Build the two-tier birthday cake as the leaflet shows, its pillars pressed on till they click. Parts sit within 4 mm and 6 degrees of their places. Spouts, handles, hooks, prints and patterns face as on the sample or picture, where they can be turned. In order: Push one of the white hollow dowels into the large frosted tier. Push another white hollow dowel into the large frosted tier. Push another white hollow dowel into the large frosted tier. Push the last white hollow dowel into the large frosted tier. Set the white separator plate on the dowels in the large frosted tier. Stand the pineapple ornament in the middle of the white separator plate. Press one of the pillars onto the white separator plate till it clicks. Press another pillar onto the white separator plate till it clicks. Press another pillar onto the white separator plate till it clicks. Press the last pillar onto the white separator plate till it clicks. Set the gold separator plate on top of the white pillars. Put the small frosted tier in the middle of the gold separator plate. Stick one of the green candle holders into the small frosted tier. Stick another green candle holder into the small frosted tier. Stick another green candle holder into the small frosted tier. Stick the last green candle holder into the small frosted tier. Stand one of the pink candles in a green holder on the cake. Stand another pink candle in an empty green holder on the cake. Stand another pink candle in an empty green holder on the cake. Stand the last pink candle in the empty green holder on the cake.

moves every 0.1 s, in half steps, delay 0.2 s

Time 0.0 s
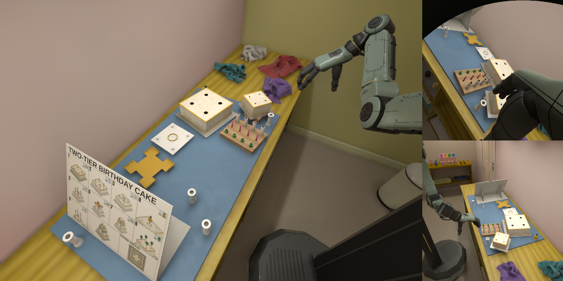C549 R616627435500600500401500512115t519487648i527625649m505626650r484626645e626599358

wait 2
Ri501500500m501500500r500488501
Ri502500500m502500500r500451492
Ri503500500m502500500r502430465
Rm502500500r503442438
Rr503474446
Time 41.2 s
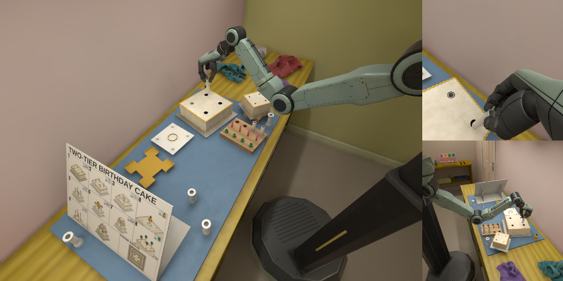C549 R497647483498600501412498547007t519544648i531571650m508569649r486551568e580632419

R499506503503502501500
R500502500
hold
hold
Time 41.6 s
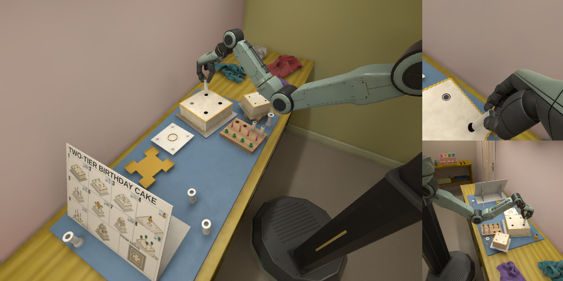C549 R495648484497600502413497549007t519544648i531571650m508569649r486551568e579632419

R502508499501500502500
R504514499501500504500
R504518499502500506500
R502518499502500506500
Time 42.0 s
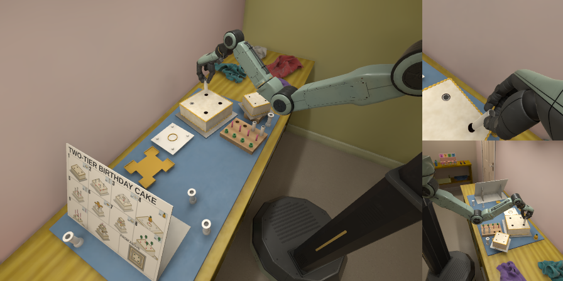C549 R495650484496600502413496549007t519544648i531571650m508569649r486551568e580632419

R502518499
R502520499
R500524500
R500530500
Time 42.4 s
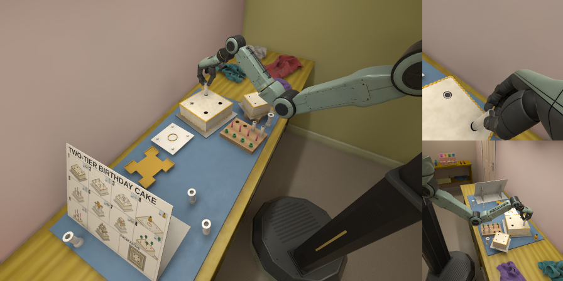C549 R495654484493600503413493549007t519544648i531571650m508569649r486551568e582636417

R500528500t504526489i497483493
R500522500
hold
R500506500
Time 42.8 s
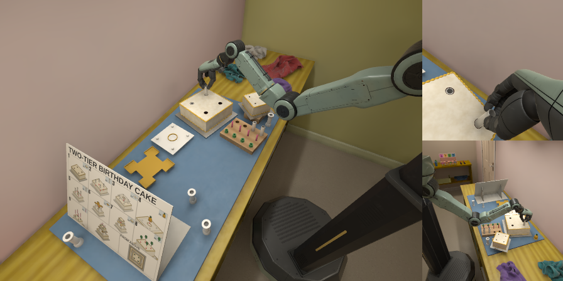C549 R495658484493600503413493549007t519544648i532570650m508569649r486551568e583637416

hold
hold
R500516500
R500528500
R500534500
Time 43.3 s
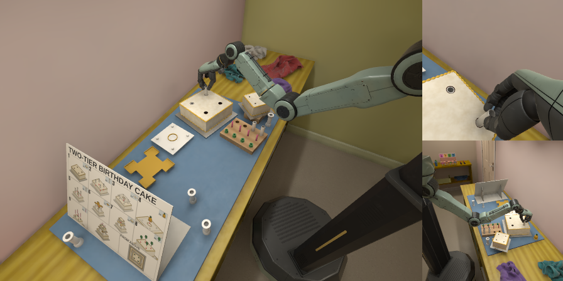C549 R495659484493600503413493549007t519544648i532570650m508569649r486551568e584638416

R500534500
R500528500
R500518500
hold
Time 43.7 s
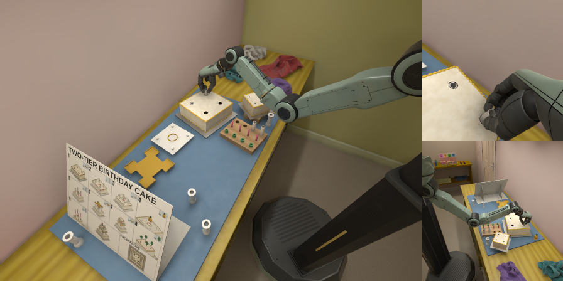C549 R495665484493600503413493549007t519544648i532570650m508569649r486551568e585639414

R500504500
hold
hold
Rt504520493i497488496m499490496
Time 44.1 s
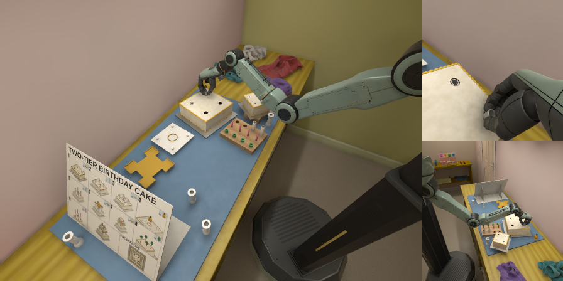C549 R495668484493600503413493549007t519544648i532570650m508569649r486551568e585640414

Rt501507498i499496499m500497499
Rt500499500i500501500m500501500
hold
Rm500501500
Rt500500499i500501500
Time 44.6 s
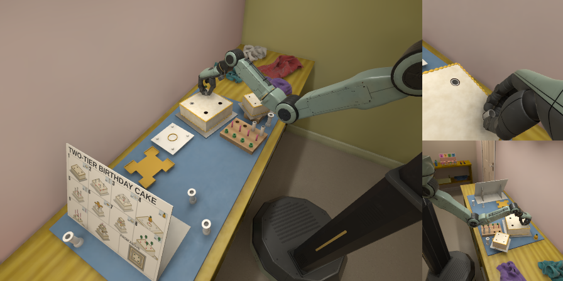C549 R495668484493600503413493549009t519542648i532571650m508570650r486551568e585640414

Rt500498500i500503500m500503500
Rt500493500i500507500m500507500r500499503
Rt500490501i499509500m500511500r500497507
Rt500493500i499506500m500507500r500497508
Ri499502500m500502500r500499507
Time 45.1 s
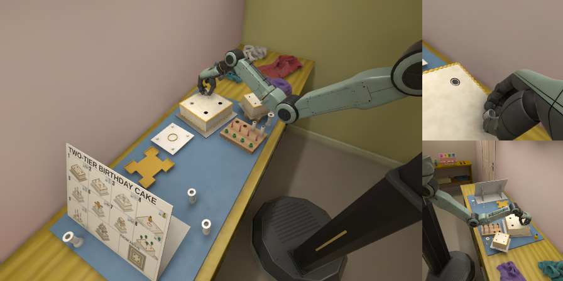C549 R495668484493600503413493549017t519539648i532575650m508574650r486551568e585640414

Rt501498500r500500505
R500498500t501499500
R500482500
R498468501r500500501
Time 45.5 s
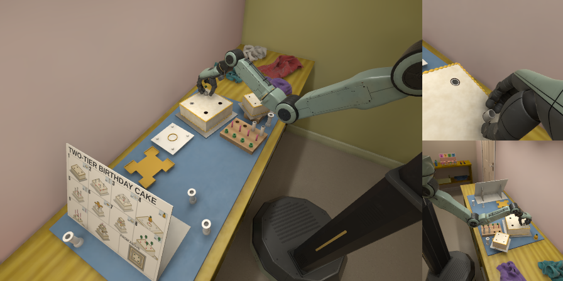C549 R495668484493600503413493549029t519532648i531581650m508580650r486549578e585640414

R495468504501500504500
R493478505505500509500
R488486507507500512500t500501500
R484494508509500514500
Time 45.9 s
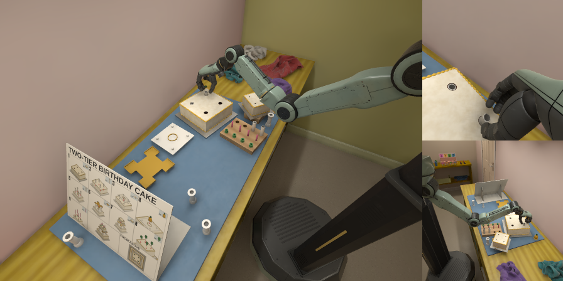C549 R495663484492600504413491549030t520532648i531580650m508580650r486548579e584639415

R486498507509500514500
R489502506507500512500
R493510505505500509500
R497522503
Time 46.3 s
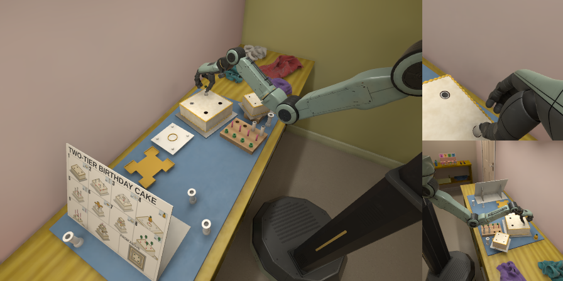C549 R491661486483598510415480548029t520532648i531580650m508580650r486548580e586641413

R498532501
R498534501t499499501
R500532500
R500524500
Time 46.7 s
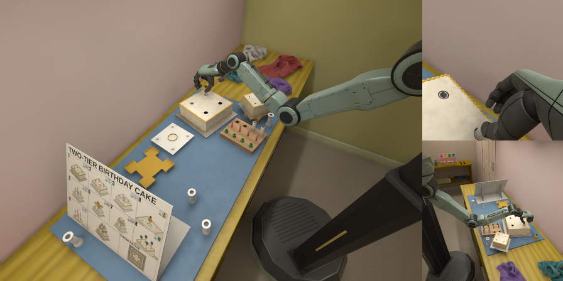C549 R490664487479597512415476548028t520534648i531580650m508580650r486548580e587643412

R500514500t499497500
hold
Rt499496501
hold
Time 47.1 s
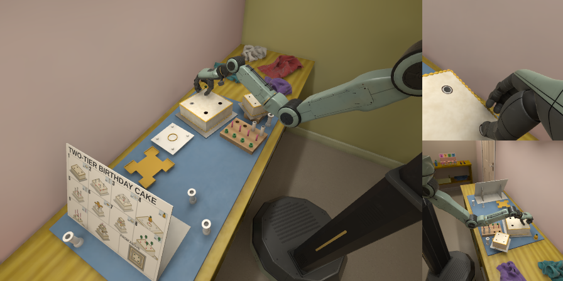C549 R490668487479597512415476547027t520534648i531580650m508580650r486548580e588643411

R500504500t499495501
R502490499
R502472499
R509456495499498498500
R518452485499494496500t501501500
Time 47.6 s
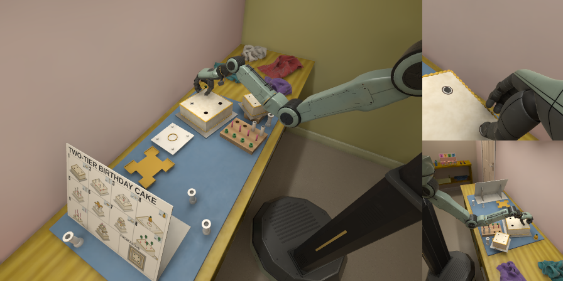C549 R490668487479597512415476548030t519532649i531580650m508580650r486548580e588643411

R537458467498492494500t501502500
R558470449497490492500
R571482438495490493500t500502500
R576490434495492493500
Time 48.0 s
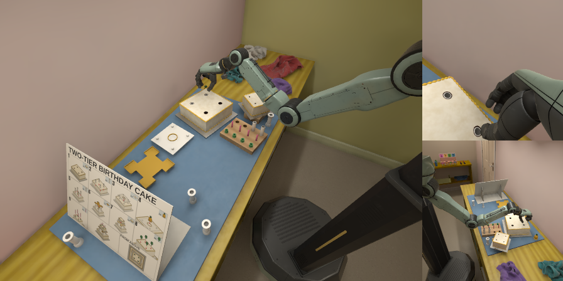C549 R494658483481598511413478545031t519530649i531580650m508580650r486548580e589644412

R579498431495492493500
R580502428495492493500
R579506431497492492500
R579510431497492492500
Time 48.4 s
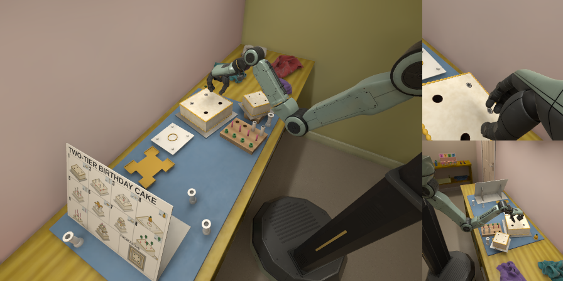C549 R511656469484598508410483539029t519532649i531580650m508580650r486548580e598652404

R578512429495492493500
R578514429495494493500
R579518431495494491500
R577522431495492491500
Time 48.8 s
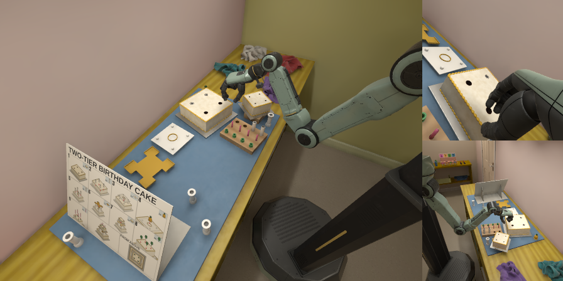C549 R529657454488599506407486534029t519532649i531580650m508580650r486548580e609659394

R574526435495490493500
R570530440495492493500
R555528452495492493500
R538526465497494492500
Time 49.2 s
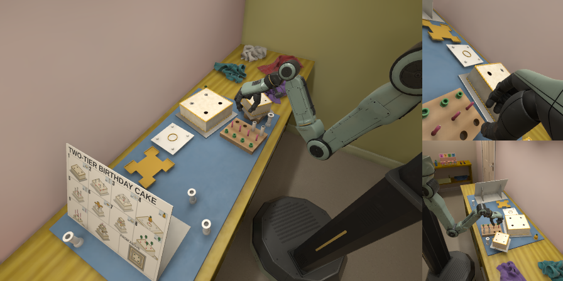C549 R546661439492600504405491530029t519532649i531580650m508580650r486548580e620665383

R522520479498496494500
R511514490497496497500
R505508496
R502502499499500498500
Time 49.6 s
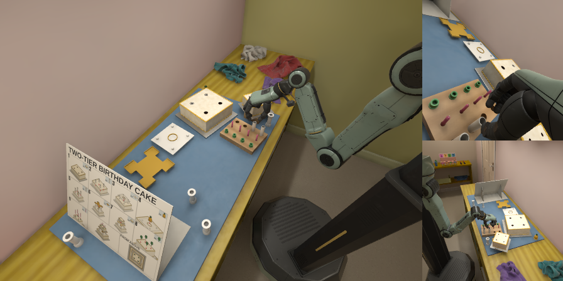C549 R555667431496600502403495526029t519532649i531580650m508580650r486548580e627667374

hold
hold
R500510500
R500520500
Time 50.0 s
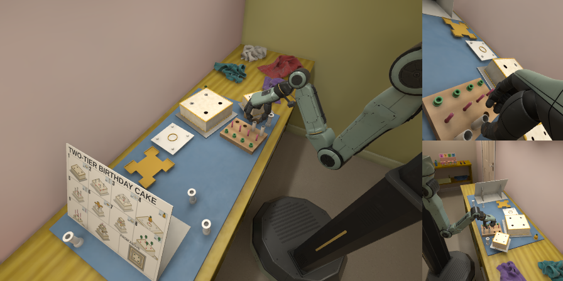C549 R556668430497600501403497525029t519532649i531580650m508580650r486548580e627667374

R500524500
R500524500
R500520500
R500512500
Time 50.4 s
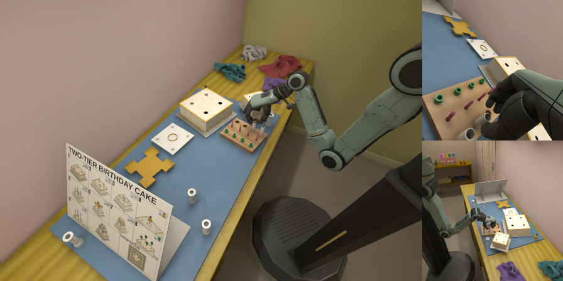C549 R556671430497600501403497525029t519532649i531580650m508580650r486548580e629667372

hold
R500502500
hold
R500500500
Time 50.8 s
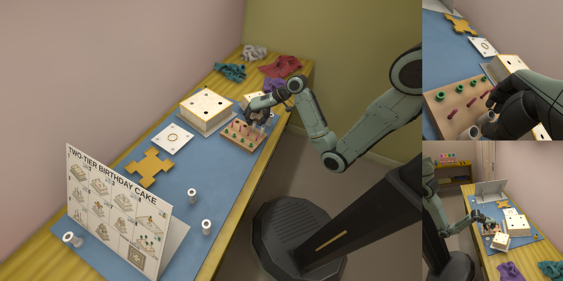C549 R556674430497600501403497525029t519532649i531580650m508580650r486548580e630667370

Rt500503500i500498500m500499500
Rt500506500i500495500m500496500
Ri500495500m500496500
Rt500506500i500494500m500495500
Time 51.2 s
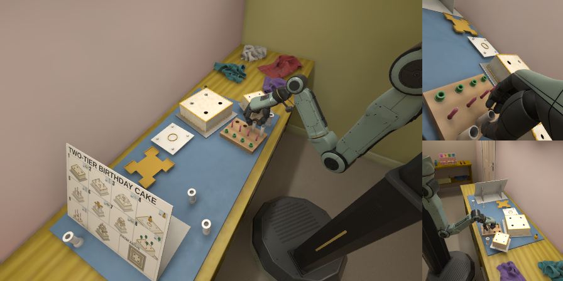C549 R556674430497600501403497525026t519534649i531579650m508580650r486548580e630667370

Rt500505500i500494500m500495500
Rt500505500i500494500m500495500
Rt500506500i500494500m500495500
Rt500501499i499499499m500498500
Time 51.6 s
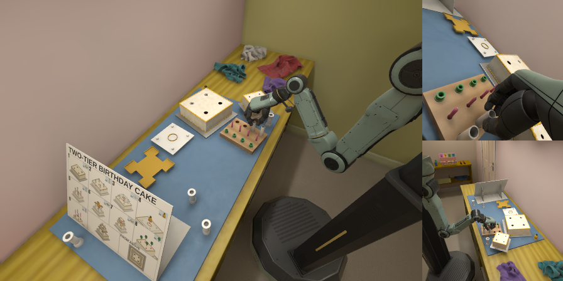C549 R556674430497600501403497525013t520541649i531572650m508573650r486548580e630667370

Rt501512496i498494498m500496498r500500499
Rt502524491i498489496m500491495r500500496
R500498500t504532487i497485494m499487493
R500482500t504530488i497485494r500500496
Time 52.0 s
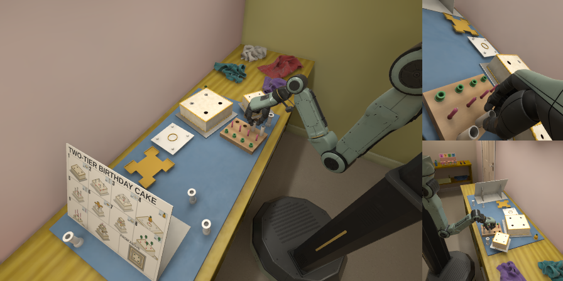C549 R556674430497600501403497525009t519542649i531570650m508571650r486549579e630667370

R500466500i497484494m499486494r500500497
R500464500m500487494r500500497
R498472501r500501497
R490474508
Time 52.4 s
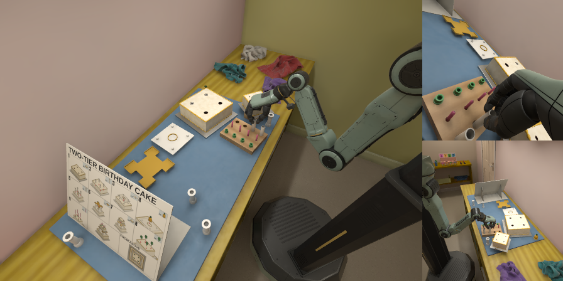C549 R556669430497600501403497525006t519545648i532569650m507571649r486549574e628667372

R478472516500502500500i496486494m500486493r500501497
R458464524501504502500
R438452527r500501497
R423446524503502501500
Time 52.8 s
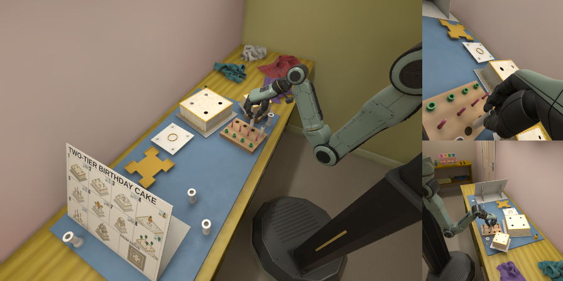C549 R553664432497600501403497526006t519545648i532568650m507571649r486550571e624666378

R413444519503504501500
R405448514501504502500
R402456512501504502500r500501499
R399466516501504502500
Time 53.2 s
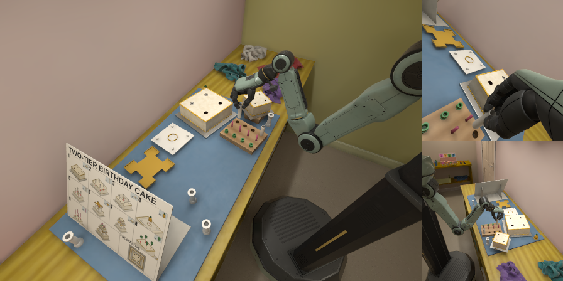C549 R537653437496600502404496528006t519545648i531568650m508571649r486551568e609661391

R396478519501504502500
R399496522501504502500
R407510525500504500500
R424516526500504500500
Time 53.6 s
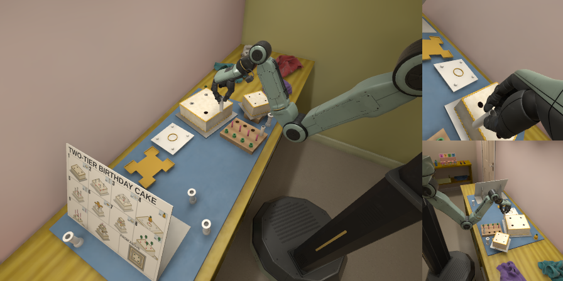C549 R512645441496600502405496531006t519545648i531568650m508571649r486552567e592652398

R446516522
R467512514
R482508509501500502500
R493506505
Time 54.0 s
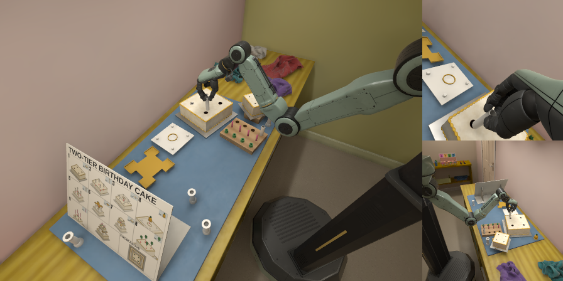C549 R498648445498600501406497533006t519545648i531568650m508571649r486552567e583646401

hold
hold
hold
R502506499
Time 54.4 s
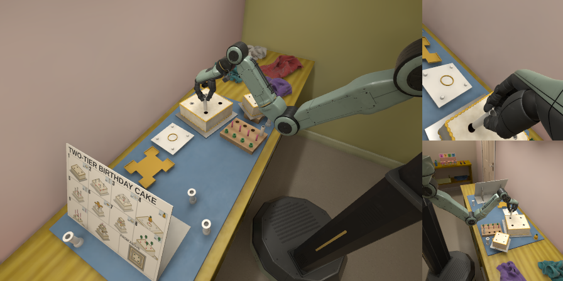C549 R495649446497600502406497533006t519545648i531568650m508571649r486552567e582645401

R504514499501500502500
R504518499501500504500
R504516499
R504516499
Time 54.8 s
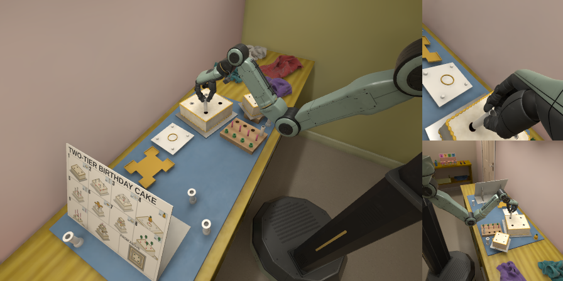C549 R495651446496600502406496533006t519545648i531568650m508571649r486552567e583646401

R502520499
R500526500
R500528500
R500524500
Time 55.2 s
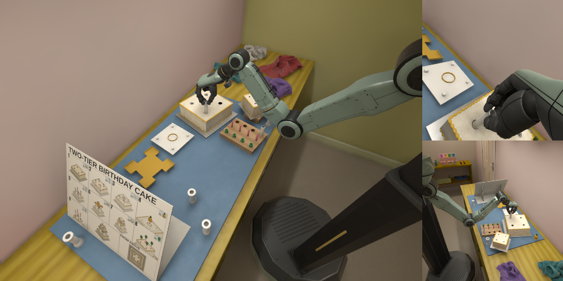C549 R496655446495600502406495533006t519545648i531568650m508571649r486552567e586648399

R500518500
hold
R500502500
hold
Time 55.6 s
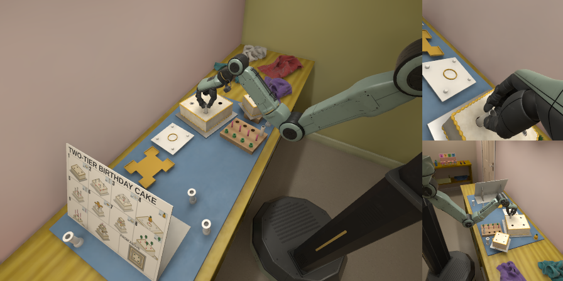C549 R496660446495600502406495533006t519545648i531568650m508571649r486552567e588650398

hold
R500512500
R500526500
R500532500
R500528500
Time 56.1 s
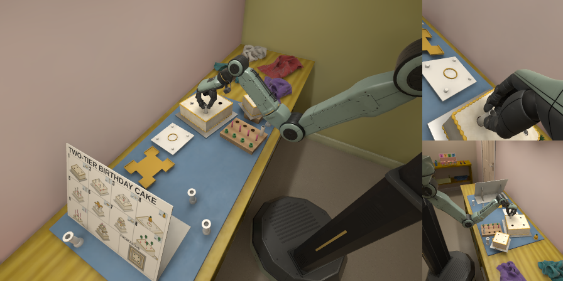C549 R496662446495600502406495533006t519545648i531568650m508571649r486552567e588650397

R502520499
R502514499
R500506500
hold
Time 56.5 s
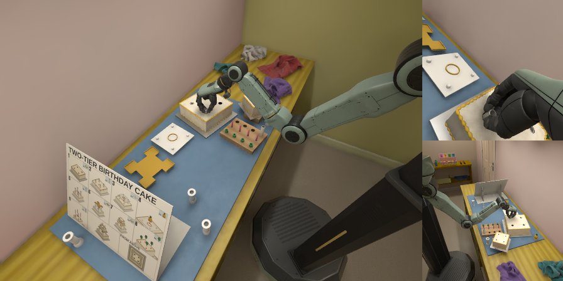C549 R496667446495600502406495533006t519545648i531568650m508571649r486552567e590652396

hold
hold
Rt502515495i498493497m500492497
Rt500501500i500499500m500499500
Rt500499500i500501500m500501500
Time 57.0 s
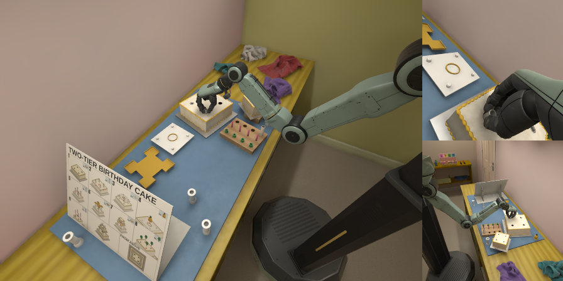C549 R496668446495600502406495533006t519544648i531569650m508571649r486552567e591652396

hold
Rt500500499i500501499m500501499
Rt500500499
Rt500496500i500505500m500505500r500500501
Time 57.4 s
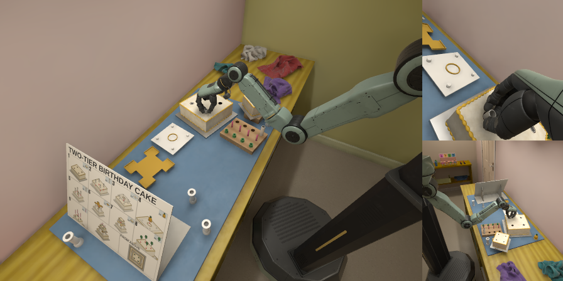C549 R496668446495600502406495533011t519542649i532571650m507573650r486552567e591652396

Rt500490500i500509500m500510500r500498506
Rt500490500i499510500m501510500r501497508
Rt500494500i499505500m501504500r500497508
Rm500499500r500499506
